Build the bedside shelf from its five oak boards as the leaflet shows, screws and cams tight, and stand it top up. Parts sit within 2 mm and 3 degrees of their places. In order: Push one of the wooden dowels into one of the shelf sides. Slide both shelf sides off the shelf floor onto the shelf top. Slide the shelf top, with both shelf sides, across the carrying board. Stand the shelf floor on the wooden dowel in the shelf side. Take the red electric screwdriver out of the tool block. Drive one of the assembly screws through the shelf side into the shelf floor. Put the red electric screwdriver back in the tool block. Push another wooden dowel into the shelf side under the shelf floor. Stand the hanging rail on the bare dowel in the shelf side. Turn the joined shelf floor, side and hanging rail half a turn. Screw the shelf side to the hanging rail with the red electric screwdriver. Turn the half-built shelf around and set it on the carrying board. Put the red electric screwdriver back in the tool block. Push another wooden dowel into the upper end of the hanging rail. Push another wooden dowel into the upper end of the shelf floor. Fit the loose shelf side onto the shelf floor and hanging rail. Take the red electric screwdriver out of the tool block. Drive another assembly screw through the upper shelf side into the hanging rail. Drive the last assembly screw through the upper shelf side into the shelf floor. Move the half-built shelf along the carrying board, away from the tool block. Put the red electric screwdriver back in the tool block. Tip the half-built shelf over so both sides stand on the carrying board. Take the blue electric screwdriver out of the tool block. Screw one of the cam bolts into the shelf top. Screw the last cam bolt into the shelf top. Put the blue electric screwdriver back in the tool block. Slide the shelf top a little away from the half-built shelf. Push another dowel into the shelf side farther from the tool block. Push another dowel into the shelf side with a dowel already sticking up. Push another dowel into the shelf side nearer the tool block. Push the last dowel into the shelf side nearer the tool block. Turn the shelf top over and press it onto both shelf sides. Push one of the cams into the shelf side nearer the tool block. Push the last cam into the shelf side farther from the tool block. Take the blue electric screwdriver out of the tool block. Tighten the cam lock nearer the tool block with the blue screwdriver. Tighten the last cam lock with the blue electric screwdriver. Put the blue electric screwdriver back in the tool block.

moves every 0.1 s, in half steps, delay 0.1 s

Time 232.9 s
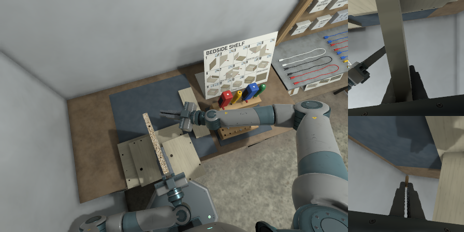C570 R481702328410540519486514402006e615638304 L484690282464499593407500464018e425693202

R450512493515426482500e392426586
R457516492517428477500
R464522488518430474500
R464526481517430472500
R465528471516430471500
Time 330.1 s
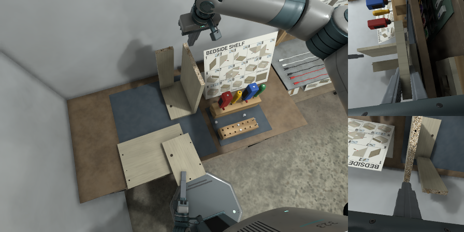C570 R519643384490595529405500469000e605584335 L513725260506502600500600498018e480675129

L464408522508488489500
L439416543510482476500
L437430559507482459500
L456444564503486448500
L484454562498494439500
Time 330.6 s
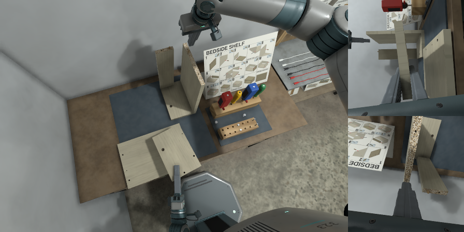C570 R519643384490595529405500469000e606584335 L503709269496501600521598500018e484674126

L506460556495502438500
L524460551492510438500
R504498495498502501540 L534460548492516440500
R506500490491510505500 L539454545490522441500
R510504481479522512500 L541450544489526444500e585530537
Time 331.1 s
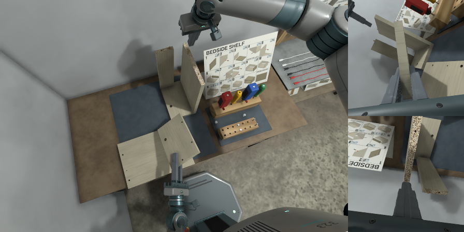C570 R519643383490596527404499471030e606584336 L506701280507510599562577488018e497678130

R515506469464534518500 L540444539487530448500
R519508460454544524500 L539440537486534451500
R517506453444548527500 L536436535487538452500
R515506450439548530500e539542503 L532432532487540452500
R513502446435544532500e545544502 L528424530490540453500
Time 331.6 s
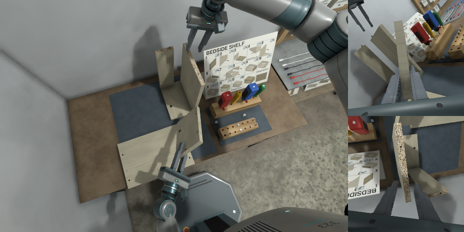C570 R522644376480598502402480501040e610589336 L514691288535514593579549462018e505685140

R517498445434542533500 L525418527491542455500
R522496442432538534500 L522408527494542453500
R527494441430536535500 L518400524498542451500e415520601
R533496440429532533500 L511390524504538450500e443518599
R539496439427530534500 L506382522510534448500e473520595
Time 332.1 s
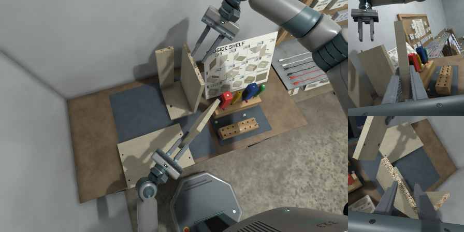C570 R527645363450578462418470548040e626605335 L519670295569499573572515432018e479692164

R551498432428528536500 L500380521518528446500
R562500426427528537500 L496382518522522446500
R579500416428524539500 L492396514522514453500
R591500410429518538500 L491418508519510464500
R597498404436510536500 L494452501512504477500
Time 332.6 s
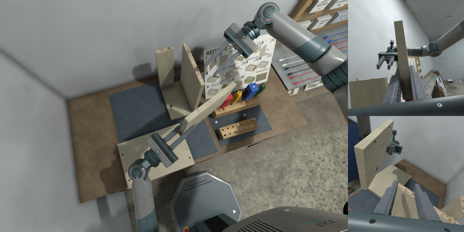C570 R541645348425534444437485576040e651628324 L518647299573464558562501422018e482696180

R594496406442504532500 L496476497
R578496419455500526500
R560496436467496519500e544554443
R535498460482496513500
hold
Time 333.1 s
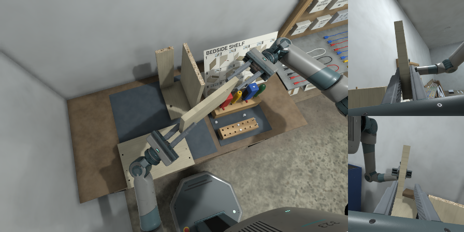C570 R557644333420503440440499580040e667640311 L517644299572459556562500421018e484696181

hold
hold
hold
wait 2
R497498495
R495498496 L499496498
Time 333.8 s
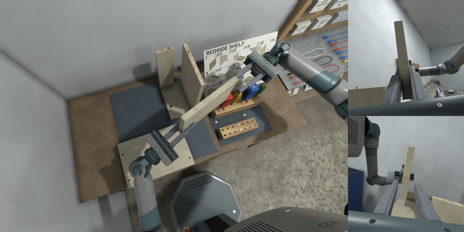C570 R558645332421500439439499579040e667643309 L517644299572459556562500421018e484696181

hold
R497498495
hold
hold
hold
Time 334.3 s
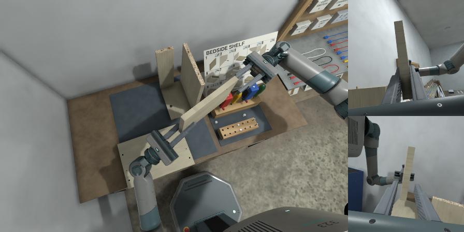C570 R558645331421500439439499579040e667643309 L517644300572459556562500421018e484696181

R483500487498500501500
R466500473
R453502462497498499500
R449502458
R449502458
R451500461
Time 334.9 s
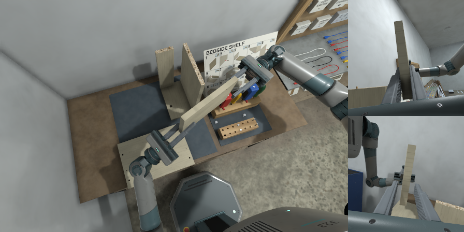C570 R550645326421499438438501579040e664646308 L517644300572459556562500421018e484696181

R456498463
R461498467498500501500
R476498477
R486498487
hold
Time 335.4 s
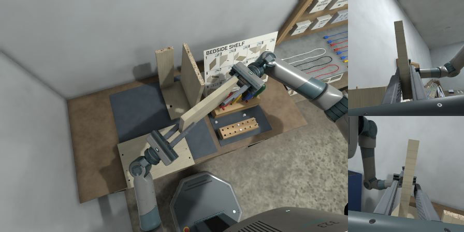C570 R542645319421498438438501579040e661649308 L517644300572459556562500421018e484696181

R500498496
hold
R501498497500500500460
hold
hold
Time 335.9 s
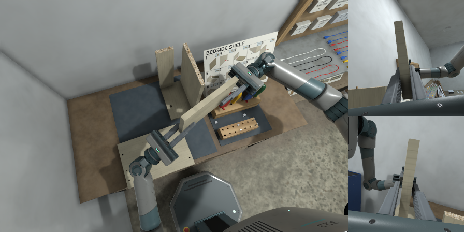C570 R542645319421498438438501579017e661649308 L517644300572459557562500421018e484696181

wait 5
R499498498
hold
hold
L500496496503502498532
hold
hold
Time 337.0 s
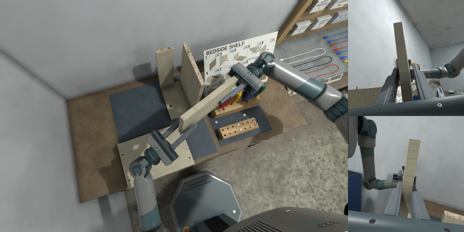C570 R542646319421500438438501579018e661649308 L517644299572458556562500421050e485696181

R501494497499500503500
hold
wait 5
L496498497
hold
hold
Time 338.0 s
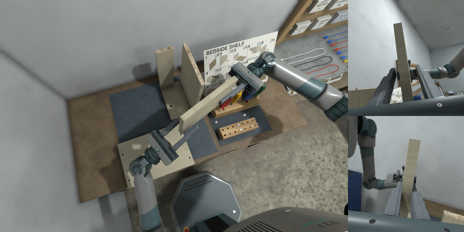C570 R542646319421500438438501579018e662648308 L517644300572458556561500421050e485696182

hold
L480510481
L461520467
L439534449
L428538442501500502500e481490453
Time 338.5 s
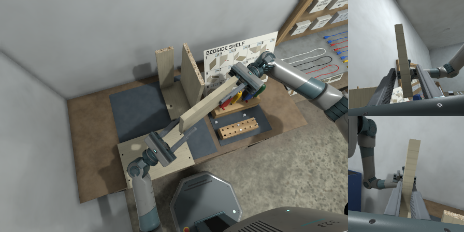C570 R542646319421499438438501579018e662648308 L513647296572458556561500421050e483695177

L418544440502500503500
L419538449506504510500
L430522486518510531500
L443502530530518554500
L458486565541522569500
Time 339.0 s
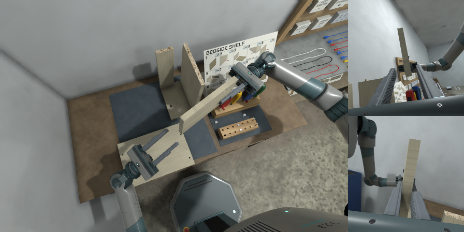C570 R542646319421500438438501579018e662649308 L497654288578463551558511419050e470692177

L472480580544524574460
L491474590547524575460
R503494494501498502500 L508468599548524574466e414430686
R502492487513492502500 L523464611548522574500e439420693
R502490483527482503500 L536460622549522571500
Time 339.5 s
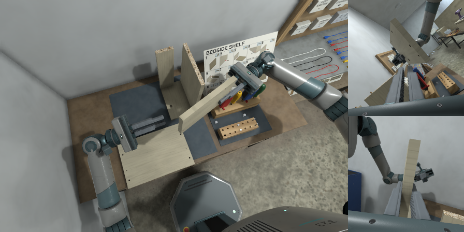C570 R541646319422500438438500578018e661648309 L493650307596499528522562425009e447679215

R496488477543470503500 L543458630549518571500
R494488473555462504500 L546458635548516569500
R493486472564458503500 L543458637546514570500
R494486473567458506500 L538460637546512573500
R494486478568458507500e443442550 L530460635543512577500
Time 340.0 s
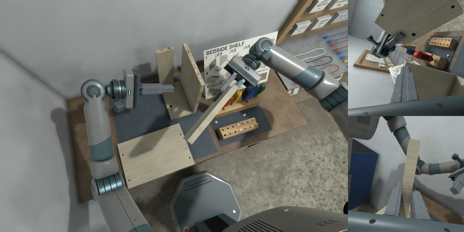C570 R540644315440527425421473555018e651638320 L501641337589541521472584453000e443656253

R493490483568458510500e445444545 L523462630542512579500
R491494489569458512500e446446539 L513464621539514581500
R487498493567458513500e451452532 L509468614537516582500
R485500497564460517500e456458527 L507466606535520583500
R482502501565460521500 L511464602535522583500
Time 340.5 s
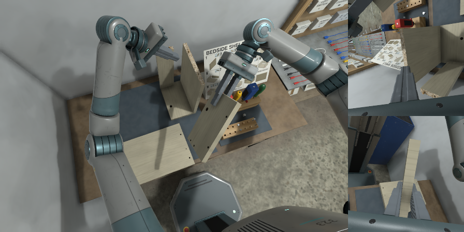C570 R538644312460563434413450505018e640626328 L505634365555578529423561482000e450626278

R480504505564460524500 L513462596534526582500
R475504509565462525500 L519462590534526577500
R473504513566462527500 L518466577528524567500
R471504514561464527500 L516472562522520552500
R477500508543474519500 L511482535515512531500
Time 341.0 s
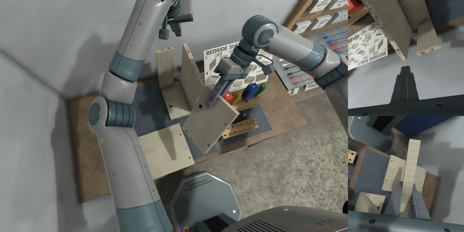C570 R533646315462584462430447453018e636621330 L507627385512590542401510508000e463604291

L506492515508506514500
hold
hold
hold
hold
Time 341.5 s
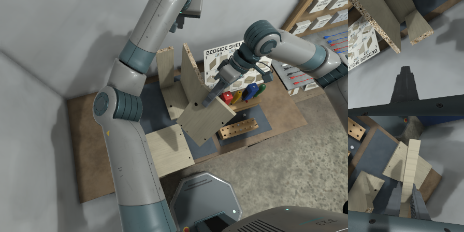C570 R531646316460587471437451440018e636621331 L508625389505589546401500512000e465603292

hold
L502498495
R502496495 L502498495
hold
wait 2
R487496505523488512500
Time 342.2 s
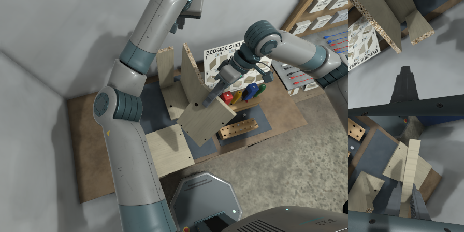C570 R531646316460587471437451440018e636621331 L508625389505589546401500512000e465603292

R473496513546478525500
R461494517563470534500
R458490519565468534500
R455486518568468535500
R453480519569470537500
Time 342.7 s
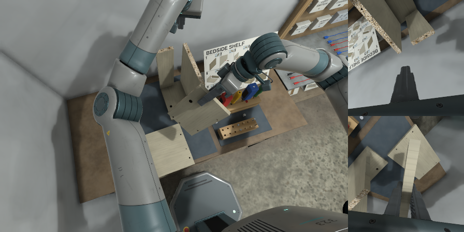C570 R525646319446584496458468415018e639624329 L508625388506589546401500512000e465603292

R453474519569472537500
R453470518569476537500
R450464517570480539500
R451460514572484538500
R453458515575488536500
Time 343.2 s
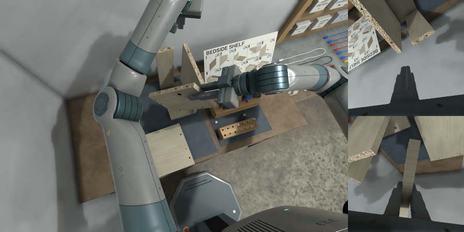C570 R514640324423559523479510403018e642635324 L509625389506589546401500512000e465603292

R457458513577496530500e492570465
R460460511578506525500
R467464507578516516500
R478474506576528505500
R489484504571536492500
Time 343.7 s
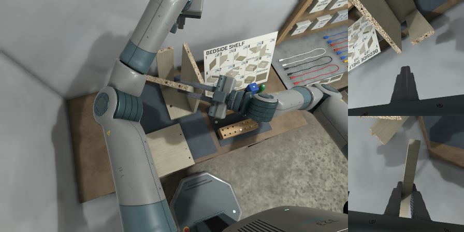C570 R506633328416522550470558424018e635652316 L509625389505589546401500512000e465603292

R499496503564544480500
R508504502558548469500
R516512500552550462500
R521518497545550454500
R525522495541548447500
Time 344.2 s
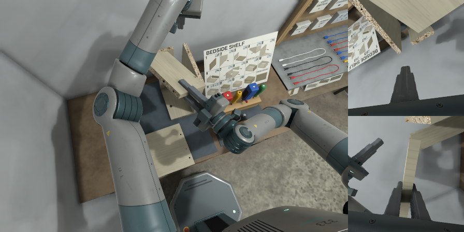C570 R507634329442505581468590471018e613663309 L508625388505589546401500512000e465603292

R522524499536544445500e429526467
R514528520528536452500e458540455
R503534542519526464500e485538460
R492534559511514478500e505514488
R485532568e514496508
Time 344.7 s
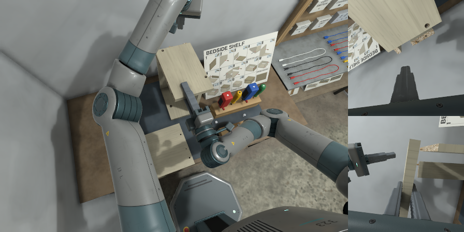C570 R509640334469502595497600497018e603669302 L508625388506589546401500512000e465603292

R483530567e516488516
R485524559
R489514538
hold
hold
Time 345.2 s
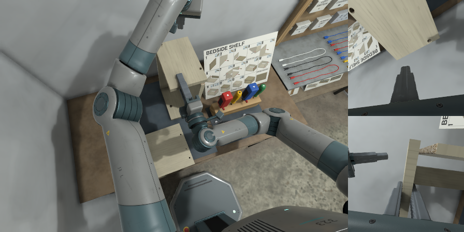C570 R506647347470502595500600497018e605667304 L508625389506589546401500512000e465603292

hold
R501496497505500502500
R502496499507500501500
hold
hold
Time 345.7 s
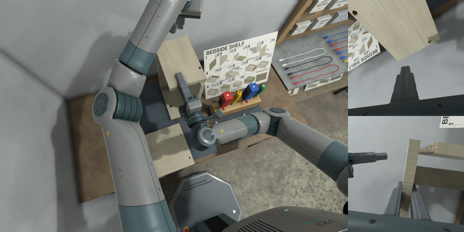C570 R506647347470501595499600499018e605667304 L508625388506589546401500512000e465603292

R503508496506500499500
R503518496508500498500
R503518496
hold
R501498497
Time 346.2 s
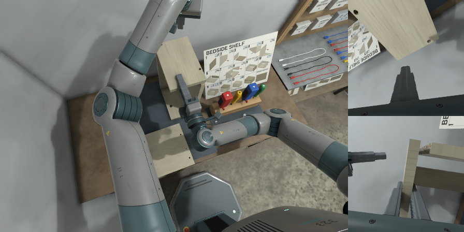C570 R506650347470499595501600502018e606668303 L508625388506589546401500512000e465603292

hold
R501496497
hold
hold
R502494499
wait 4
R501494497501500502500
hold
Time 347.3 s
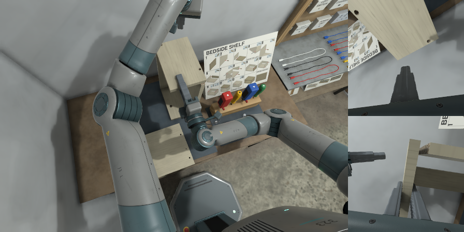C570 R506650347470499595500600501018e607668303 L508625388506589546401500512000e465603292

hold
hold
R503500496 L503520496
R503506496 L501542497
L501566497503500501500
L499572498
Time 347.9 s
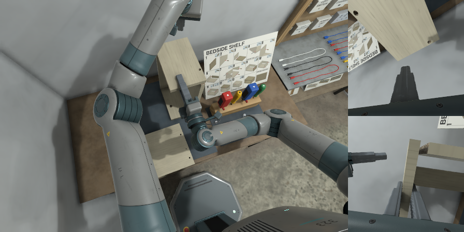C570 R506651347470500595500600500018e607669302 L508630388505589546401500512000e464607291

L501574497
L501568497
L501556497
L503544496
R501498497 L502530499
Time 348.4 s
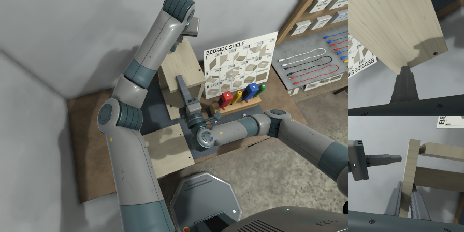C570 R506651347470500595500600500018e607669302 L508645389505588547401500512000e463616289

R501500497 L502524499
R501500497 L500520500
R501500497 L502526499
R501502497 L501532502497500499500
R501502497 L502538503
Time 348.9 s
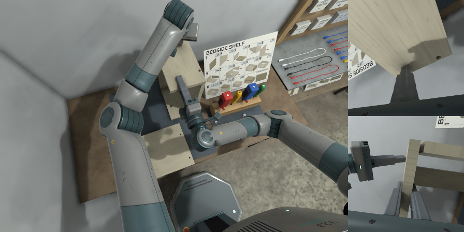C570 R506652347470500595500600500018e607669302 L508648389505588548401499512000e463618288

R501502497 L502544503
R501502497 L502550503
L502548503496500500500
hold
L502546503
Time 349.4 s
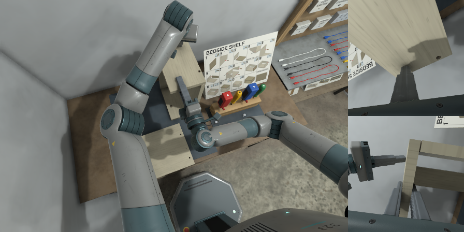C570 R506653347470500595500600500018e607669302 L508649389506588548401500512000e464619288

hold
hold
R501498497500500500527 L501534502497500499500
L500522500498500501500
L501510497500500500500
L501500497
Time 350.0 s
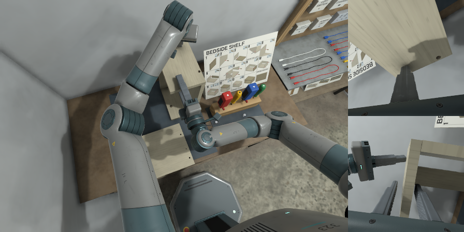C570 R506653347470501595500600499045e607670302 L508649389506588548401500513000e464619288

L503498496500500500500
hold
hold
L502498495
hold
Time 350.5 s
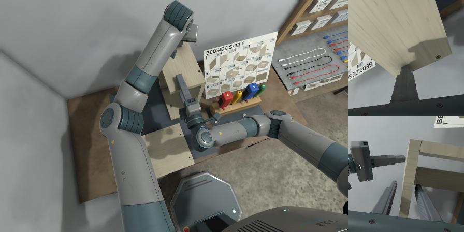C570 R506653347470500595500600500045e607670302 L508649389506587548401499513000e463619288

hold
hold
R501500497
hold
R501500497
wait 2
R509498475e499502498 L501474497e498480505
R515498450e501510490 L498450497
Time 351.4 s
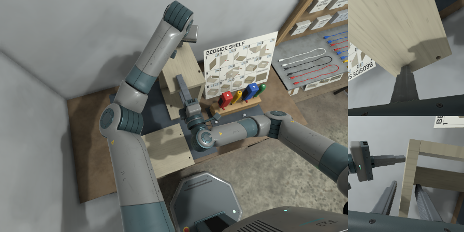C570 R506653346470500595500600500045e607670301 L508649389506588548401499513000e463619288

R524498420e503520477 L481432490502504503500
R529498405e502528467 L456434483504510507500
R536502401499500503500e509532463 L414462470505520513500
R545510413497498506500e528540452 L382492461509528520540
R568526457490494519500 L361520452511536528540
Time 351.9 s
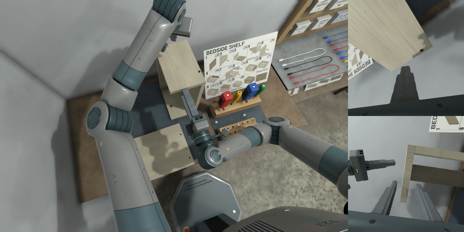C570 R513654328469501595499600499045e609676294 L496638385504586550403492522001e452613284

R592546505481488531516 L359534449515542535540
R613560542471484539500 L369546447521548546512
R621568556464482541500e699462503 L389558445526550554500
R617570561454484537500e691438509 L417568446527552560500
R607566564444486531500e673420517 L442572446529552564500
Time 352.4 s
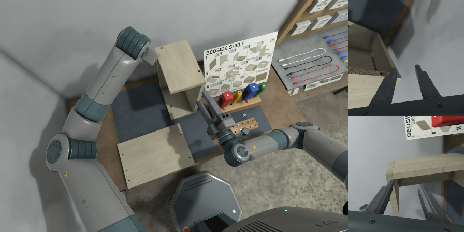C570 R535667335457512589475593475061e646673292 L468649373495577564425455549045e427621262

R589552560435492527500e636414525 L467574445530550566500
R571534557430500526500 L488576442531548567500
R557514548429512524500 L510572440532546569500
R548504540429520521500 L526572437530544570500
R542500529433528519500 L544568432530542573500
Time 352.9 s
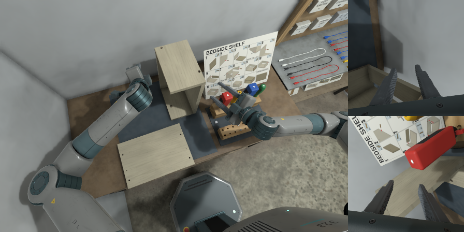C570 R551674347453546576457563435061e666657298 L466666361487555582480417552045e418632242

R539500520435536518500 L558564428528540574500
R536502512438544516500e470482536 L573560422525538578500
R532504505442548515500 L587556421524534579500
R531506498446554514500 L602552420522530580500e537562497
R530508492450558512500 L613548423520526580500
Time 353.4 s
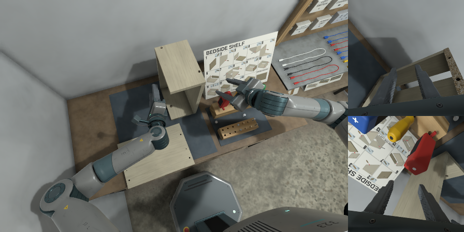C570 R559675351467572561429523434061e661654305 L482680345487531594544417534045e422646235

R527510487456560511500 L622542431517520582500
R525510484459558509500 L631542443513514584500
R521508484465552508500 L639538461511506585500
R517506486473542506500e462502514 L642536475508498583500e647576578
R510502490485526502500e480492514 L640532492506490579500e665566581
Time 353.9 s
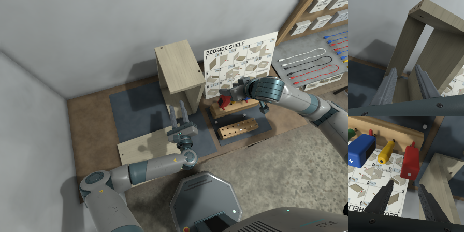C570 R564677348484587547406501465061e649658307 L511690334482512598588458521045e443663245

R506500494494512501500 L633528503505486573500e670554574
L612522508502486561500e649540556
L584514506500488546500e617534528
L548506503499492526500e569522509
L518502499500496512500
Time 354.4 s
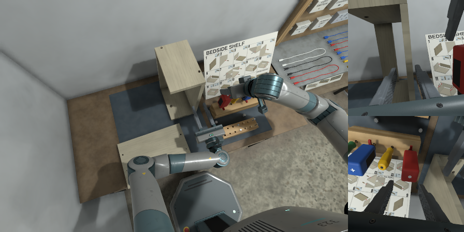C570 R565678348486588545405500470061e649657308 L533694336470500595595499530045e473672256

hold
L499500498
hold
R499502498
R498520497500498500500
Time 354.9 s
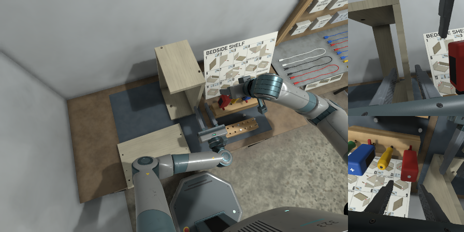C570 R565678348486588545405500470061e649657308 L534695336470500595595500530045e474673256

R494544494499496498500
R494566494499496498500
R495578496
R498582497500498500500
R498578497
